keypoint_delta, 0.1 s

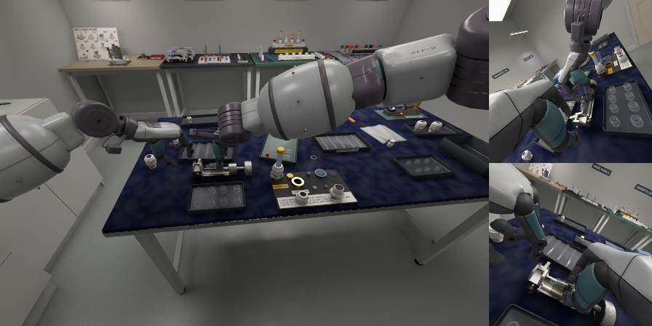R -91 446 529, -16 99 -2, -9 0 100, 12, tips 22 34 153, 23 77 154, 9 56 79. L -214 399 496, 18 97 15, -78 24 -58, 22, tips 21 -29 153, 22 -87 155, 8 -54 93. Base. Head -1 40. Camera 504, 0 65 76, 100 0 0

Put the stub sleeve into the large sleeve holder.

R500503499499500512501500488t504524493i503480493m500500500 L507502501493498509492502496t500497499i501508499m500500497 B500500500 E499500
